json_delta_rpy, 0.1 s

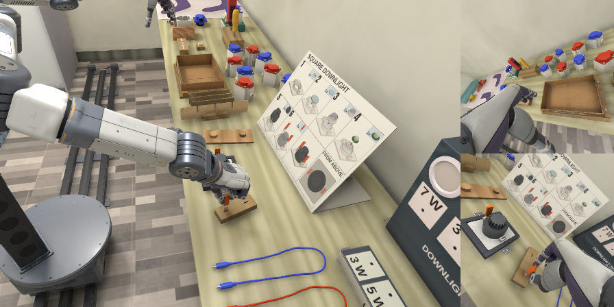R 297 -729 873, 0 -1 -100, 96 -28 0, 5, tips 15 31 125, 16 58 126, 7 44 69, -10 41 60, -22 40 55. L 621 -67 1056, 0 0 -100, -100 0 0, 96, tips 15 12 123, 21 -106 124, 4 -106 125, -13 -107 122, -28 -104 102. Base. Camera -83 -1058 1468, 56 49 -67, 68 -73 4

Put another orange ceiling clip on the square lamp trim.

{"right": {"position": {"x": 7.7, "y": 9.6, "z": 8.8}, "rotation": {"roll": 0.0, "pitch": 0.0, "yaw": -1.6}, "grip": 0.00}}
